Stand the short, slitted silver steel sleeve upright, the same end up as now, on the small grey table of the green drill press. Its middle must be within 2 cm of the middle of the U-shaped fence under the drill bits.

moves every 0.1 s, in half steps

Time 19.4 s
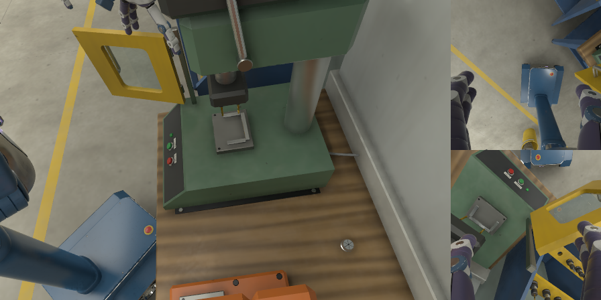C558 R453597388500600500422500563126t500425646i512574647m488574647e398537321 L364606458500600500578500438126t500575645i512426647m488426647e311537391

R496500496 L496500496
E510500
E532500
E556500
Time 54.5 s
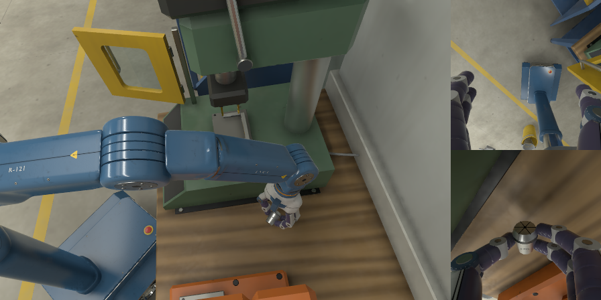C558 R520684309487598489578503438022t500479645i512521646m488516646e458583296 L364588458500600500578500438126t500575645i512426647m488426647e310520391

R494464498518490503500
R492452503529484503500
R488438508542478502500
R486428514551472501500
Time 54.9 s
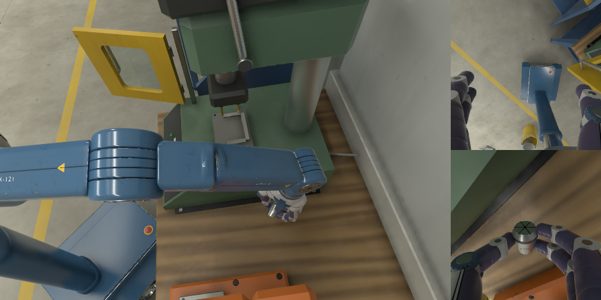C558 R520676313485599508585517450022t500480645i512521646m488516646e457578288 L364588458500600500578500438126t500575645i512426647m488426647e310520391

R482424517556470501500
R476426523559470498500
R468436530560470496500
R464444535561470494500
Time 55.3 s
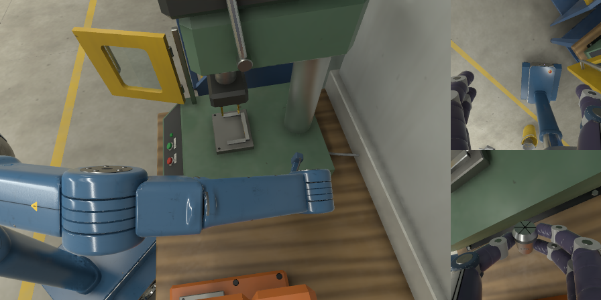C558 R518662321481587545594530482022t500480645i512521646m488516646e454577274 L364588458500600500578500438126t500575645i512426647m488426647e310520391

R457454543561470492500
R449462553561472488500
R442470558560476485500
R438478561559478483500
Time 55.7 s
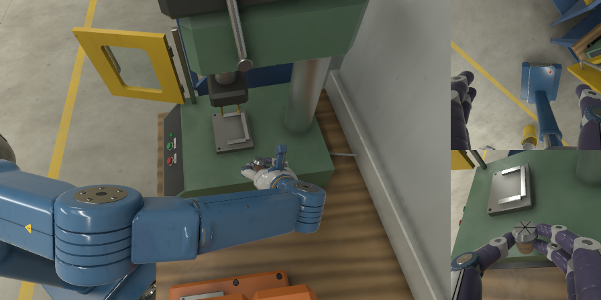C558 R510655335475563574597521515022t500480645i512521646m488516646e453579268 L364588458500600500578500438126t500575645i512426647m488426647e310520391

R438484561554482483500
R441490560549488481500
R447498561540492482500
R454504559528496485500
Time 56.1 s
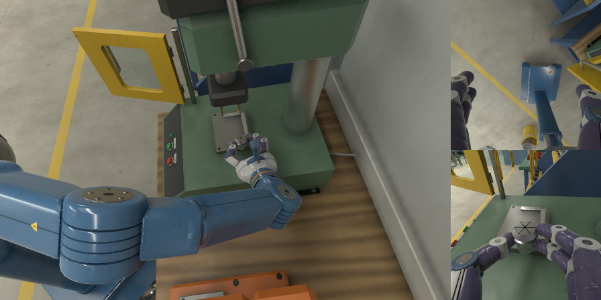C558 R500653350473537589596499529022t500480645i512521646m488516646e454581270 L364588458500600500578500438126t500575645i512426647m488426647e310520391

R462508558514498493500
R467512556505500498500
R474518548500502500500
R481520536
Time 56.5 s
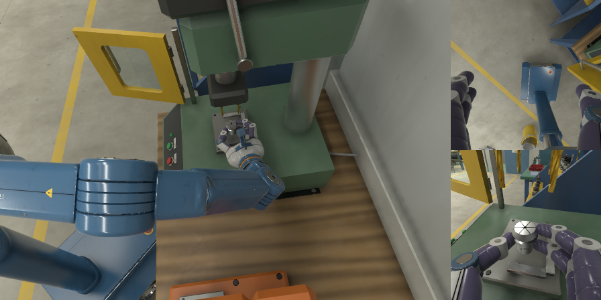C558 R494656364473532591595493530022t500480645i512521646m488516646e457579281 L364588458500600500578500438126t500575645i512426647m488426647e310520391

R487518521
R491516507
R494510498
R497506492
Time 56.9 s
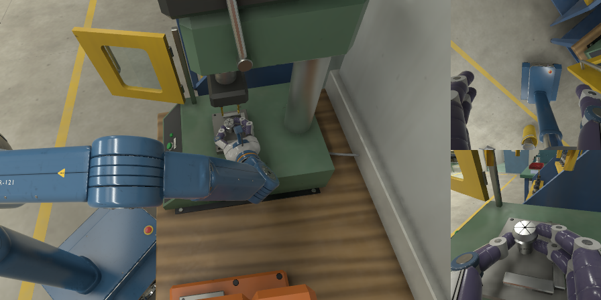C558 R493661368474532591595493530022t500480645i512521646m488516646e458580288 L364588458500600500578500438126t500575645i512426647m488426647e310520391

hold
R497498492
hold
hold
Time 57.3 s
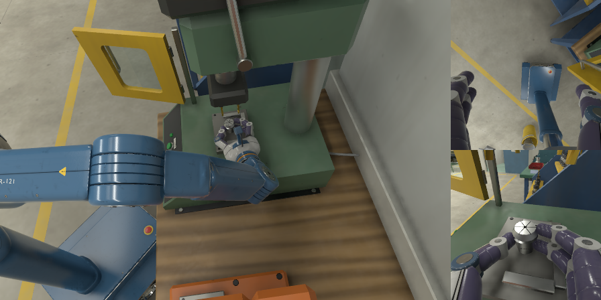C558 R493661368474532591595493530022t500480645i512521646m488516646e458581289 L364588458500600500578500438126t500575645i512426647m488426647e310520391

Rt500510497i500492498m500493498
R497494490t500503499i500497499m500498499
Rt500499500i500501500m500501500
R499494493t500497500i500503500m500503500
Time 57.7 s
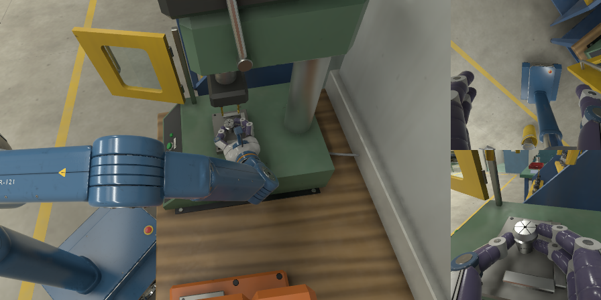C558 R493661368474532591595493530025t500478645i512522646m488518646e458581288 L364588458500600500578500438126t500575645i512426647m488426647e310520391

Rt500495500i500505500m500505500
Rt500492500i500508500m500510500
Rt500494500i500505500
Rt500497500i500502500
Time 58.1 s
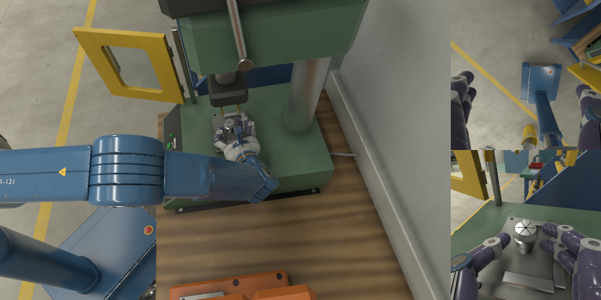C558 R493661368474532591595493530039t500471645i512529647m488526646e458580288 L364588458500600500578500438126t500575645i512426647m488426647e310520391

hold
R497494490t500494500i500505500m500507500
R501490481
R505482467
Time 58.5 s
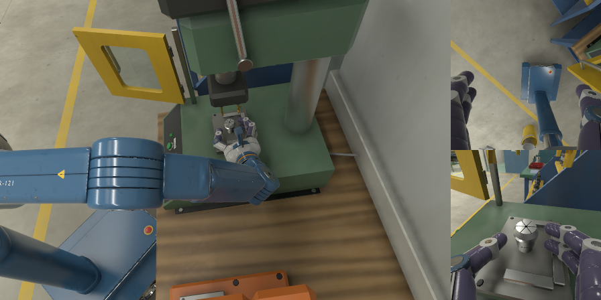C558 R493660366474532591595493530049t500466645i512532647m488533646e458580287 L364588458500600500578500438126t500575645i512426647m488426647e310520391

R511474451
R518470434
R527466416
R533464408
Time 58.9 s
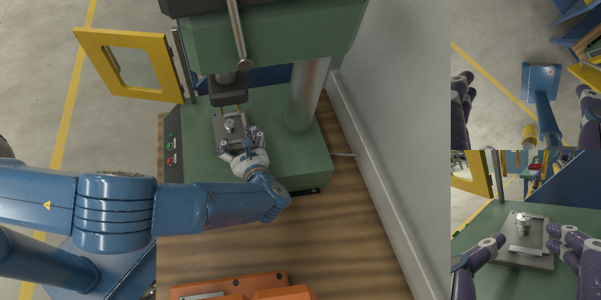C558 R499655353474532591595493530051t500465645i512533646m488534646e456581276 L364588458500600500578500438126t500575645i512426647m488426647e310520391

R538466412
R534470425
R528478442
R519482458
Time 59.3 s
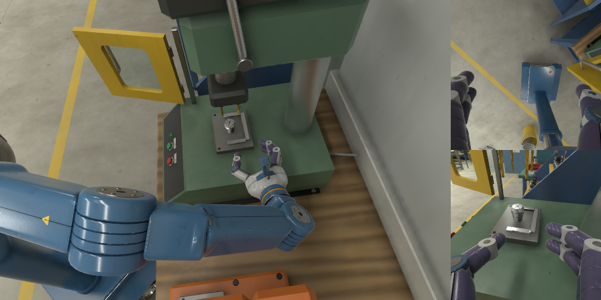C558 R507652340474532591595493530051t500465645i512533646m488534646e455584271 L364588458500600500578500438126t500575645i512426647m488426647e310520391

R508486475
R496488488500500500500
hold
hold
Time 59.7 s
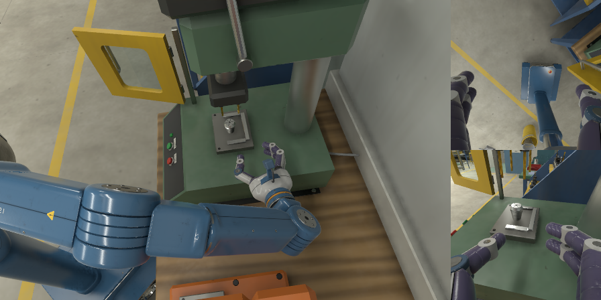C558 R508651338473532591595493530051t500465645i512533646m488534646e455585272 L364588458500600500578500438126t500575645i512426647m488426647e310520391

hold
hold
hold
R492492493
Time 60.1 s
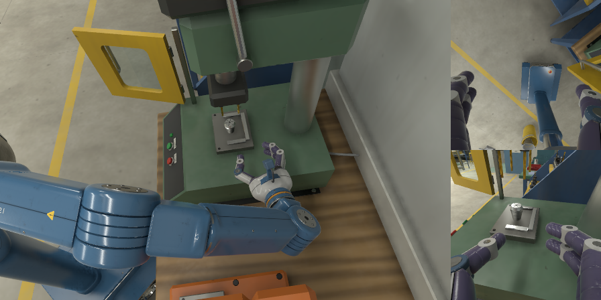C558 R508651338473532591595493530051t500465645i512533646m488534646e455585272 L364588458500600500578500438126t500575645i512426647m488426647e310520391

hold
